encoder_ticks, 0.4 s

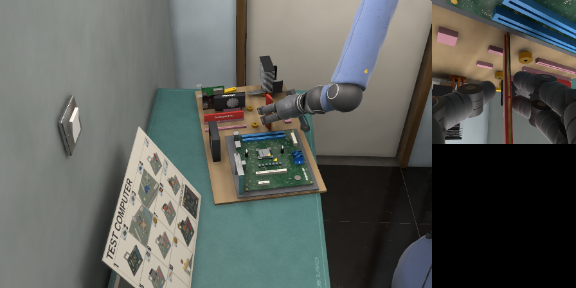R joints 136 -3 -138 110 -76 4 147, 799 -119 885, 50 -59 -64, 78 62 4, 18, tips 0 -21 176, 15 20 178, -15 20 178. Torso joints 425. Base. Camera 830 1218 1939, 8 -74 -67, -100 -9 -3
3600,2011,476,3302,1187,2090,3726,18,0,-21,176,15,20,178,-15,20,178,425,0,0,2048

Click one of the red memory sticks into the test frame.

3593,2029,485,3262,1189,2153,3673,23,0,-24,176,15,23,178,-15,23,178,425,0,0,2048
